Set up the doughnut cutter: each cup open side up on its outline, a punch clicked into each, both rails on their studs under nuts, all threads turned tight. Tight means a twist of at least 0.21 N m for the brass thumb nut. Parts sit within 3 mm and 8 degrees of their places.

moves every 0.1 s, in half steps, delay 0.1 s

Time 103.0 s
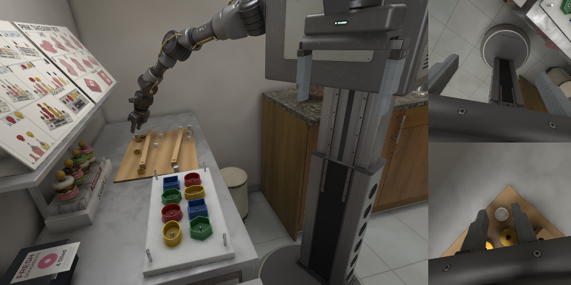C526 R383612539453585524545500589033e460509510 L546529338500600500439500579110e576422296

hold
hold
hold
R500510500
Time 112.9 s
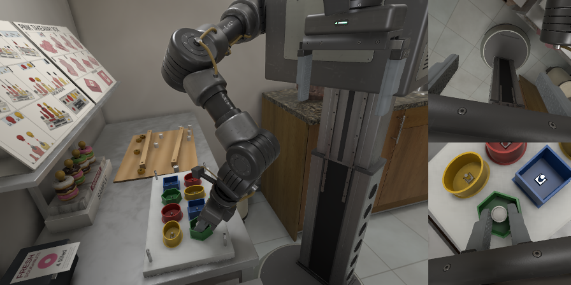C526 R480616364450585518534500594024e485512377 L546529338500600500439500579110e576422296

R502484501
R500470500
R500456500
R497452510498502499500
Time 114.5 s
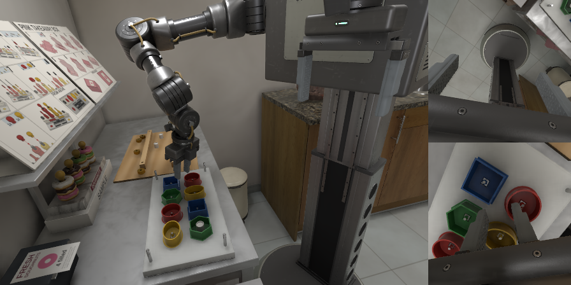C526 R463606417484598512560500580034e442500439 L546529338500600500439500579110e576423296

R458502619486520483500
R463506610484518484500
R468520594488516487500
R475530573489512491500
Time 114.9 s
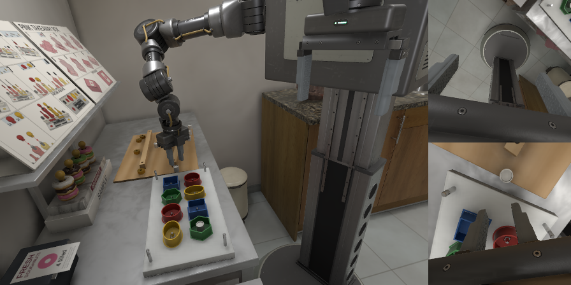C526 R455607438496600504570500572034e444500479 L546529338500600500439500579110e576422296

R484536544494508495500e526522559
R492530519497504497500
R497518503
hold
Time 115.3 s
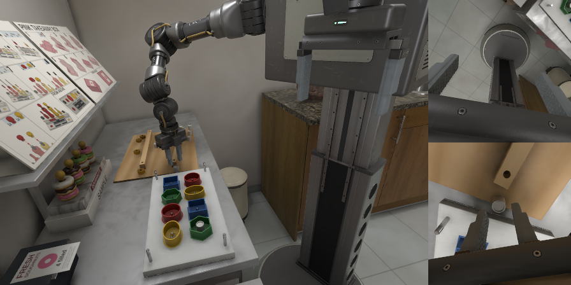C526 R452613446500600500573500568034e449503493 L546529338500600500439500579110e576422296

R501500498
hold
R502502501
R502512501
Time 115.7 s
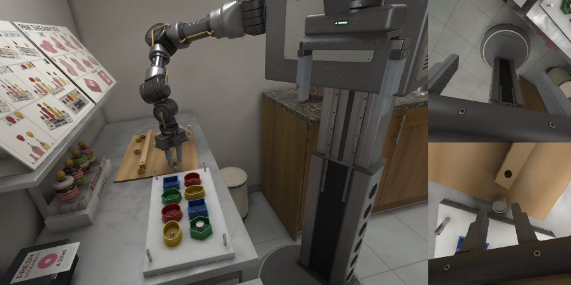C526 R452613446500600500573500568034e449503493 L546529338500600500439500579110e576422296

R500526500
R500534500
R499532502
R502522501
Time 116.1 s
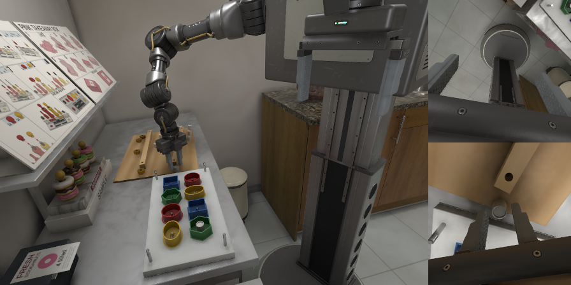C526 R452618446500600500573500568034e449505492 L546529338500600500439500579110e576422296

hold
hold
R500498500500500500466
hold
hold
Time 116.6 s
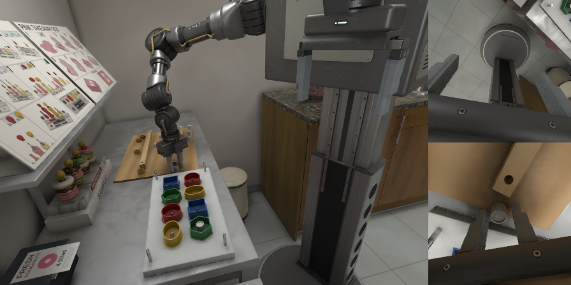C526 R452620446500600500573500568034e449507491 L546529338500600500439500579110e576422296

hold
R500500500
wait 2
R500486500
R500468500
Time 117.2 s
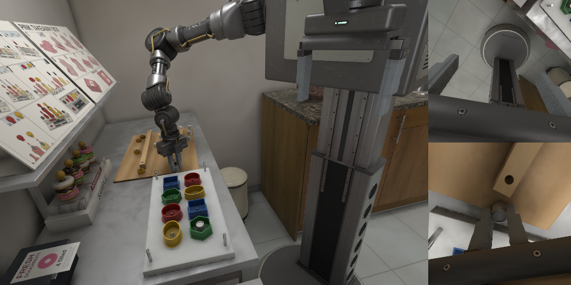C526 R452620446500600500573500568020e449507491 L546529338500600500439500579110e576422296

R500444500
R501426498
R501428483
R502446460
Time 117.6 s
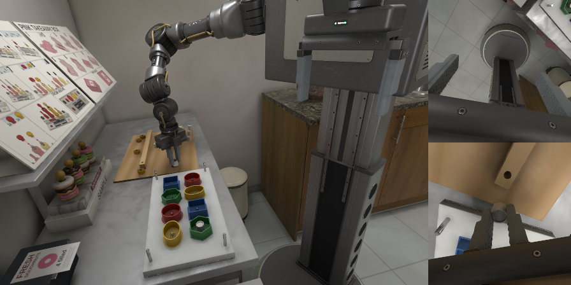C526 R452611446500600500573500568020e450502495 L546529338500600500439500579110e576422296

R505470429501502498500e470486436
R507486401
R508494384500504500500
R509500380500504500500
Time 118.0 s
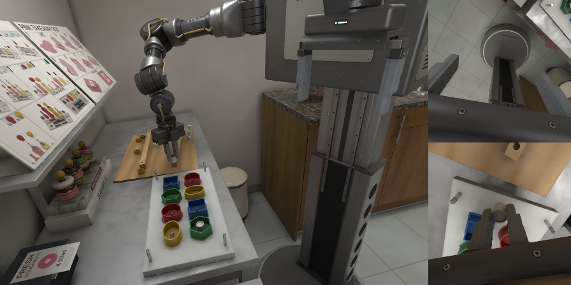C526 R453603435500600500574500568020e445499485 L546529338500600500439500579110e576422297

R509500380500504500500
R509502380
R508510391499502502500e495512388
R508520410499504502500
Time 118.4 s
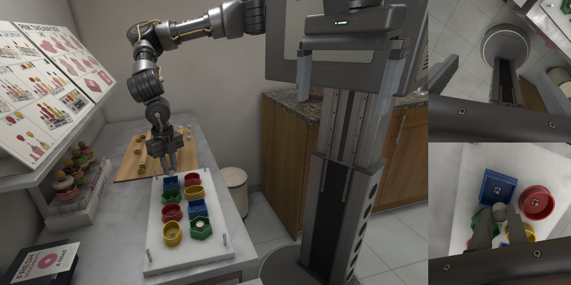C526 R454603412500600500575500566020e441502462 L546529338500600500439500579110e576422297

R505526439
R503528466
R500520487500500500500
hold
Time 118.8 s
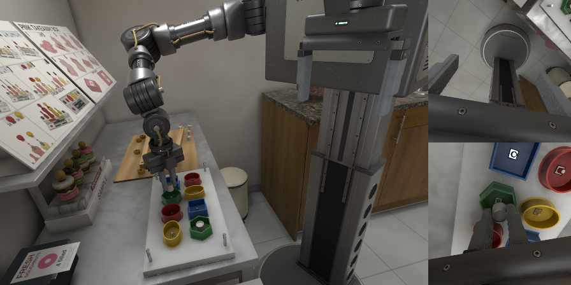C526 R456608398500600500576500564020e442505448 L546529338500600500439500579110e577423297

hold
hold
R500500500
R500504500
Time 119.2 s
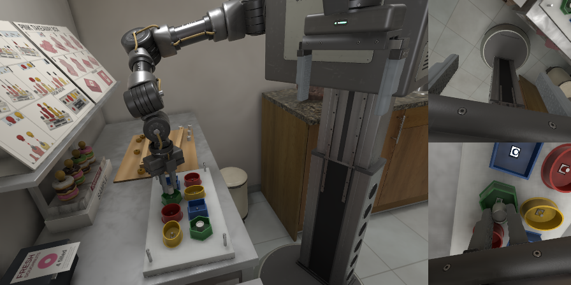C526 R456609398500600500576500564020e442506447 L546529338500600500439500579110e577423297

R499516502
R499526502
R499530502
R500526500
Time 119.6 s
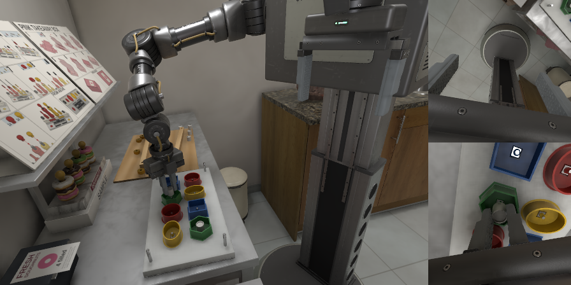C526 R455611398500600500576500565020e442508447 L546529338500600500439500579110e577423297

R500524500
R502524501
R502522501
R500520500
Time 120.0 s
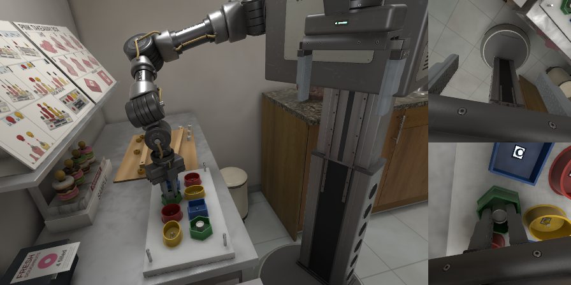C526 R455616398500600500576500565020e443511446 L546529338500600500439500579110e577423297

R500522500
hold
hold
R500510503
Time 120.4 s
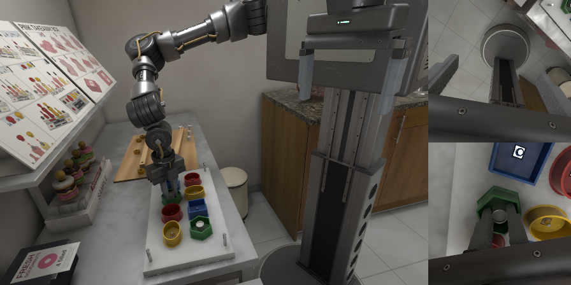C526 R455616398499600500576501565020e443511446 L546529338500600500439500579110e576423296

R500500503
R500496503
hold
hold
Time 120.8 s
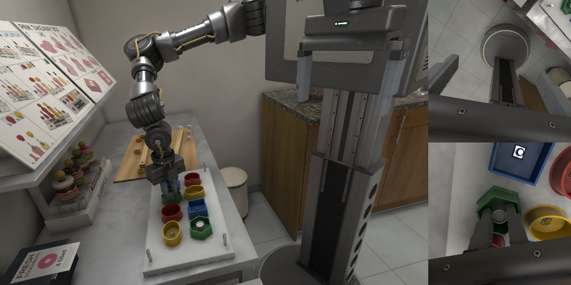C526 R455616398500600500576500565020e443511446 L545529338500600500439500579110e577423297

hold
hold
R502500501500500500500
hold
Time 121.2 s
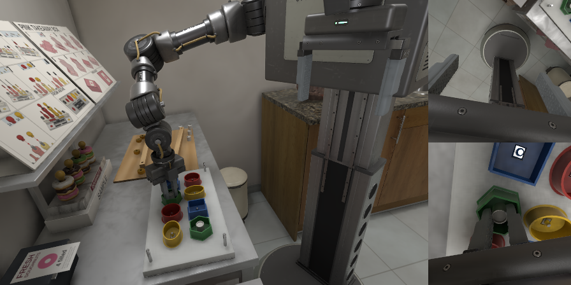C526 R455616398500600500576500565020e443511447 L546529338500600500439500579110e577423297

hold
hold
R500500500
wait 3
R502500501500500500510
R502500501500500500504
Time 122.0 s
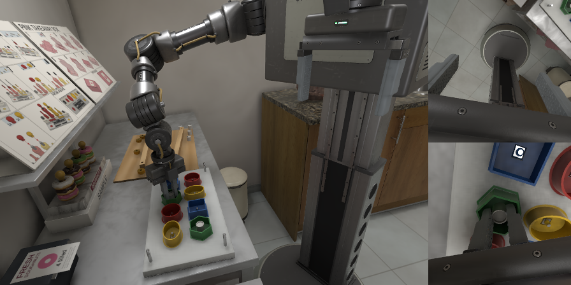C526 R455616398499600500576501565020e443511447 L546529338500600500439500579110e577423297

hold
R500500500
hold
hold
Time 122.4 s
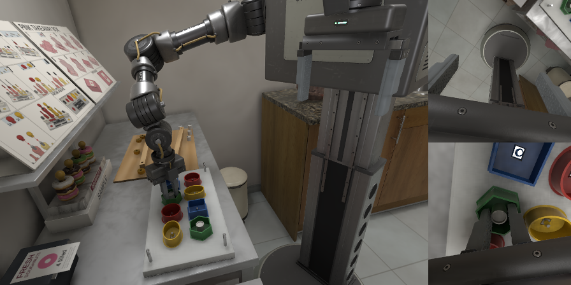C526 R455616398499600500576501565024e443512447 L546529338500600500439500579110e577423297

R500496500
R500486500
R500474500
R500458500
R499452507501500498500
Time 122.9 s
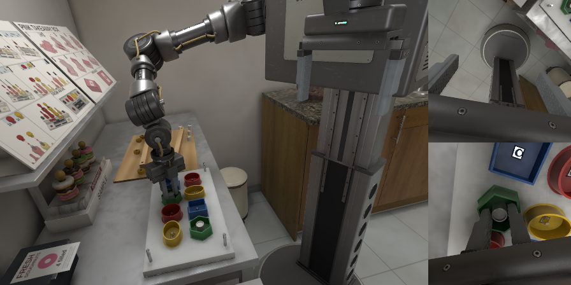C526 R455614398499600500576501565024e443510447 L546529338500600500439500579110e577423297

R490460531
R481476560501500498509
R469490589
R462496607500498500500e503484605
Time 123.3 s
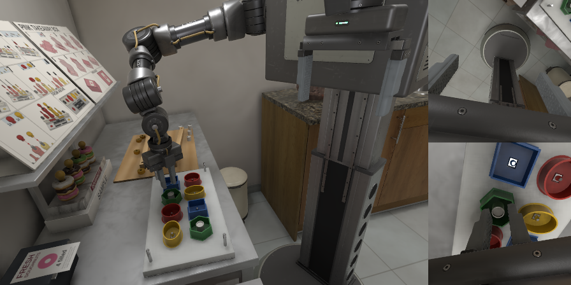C526 R454606403500600500576500565024e441505454 L546529338500600500439500579110e577423296

R458500621e510480616
R459500620500498500500e517482614
R459500617500498500500e524486611
R459500617e529484608
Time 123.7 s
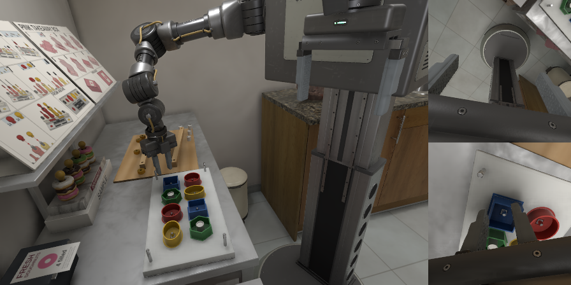C526 R446606425500600500576500565033e443502475 L546529338500600500439500579110e576422296

R459500617
R459500620500498500500
R459500620
R459500620
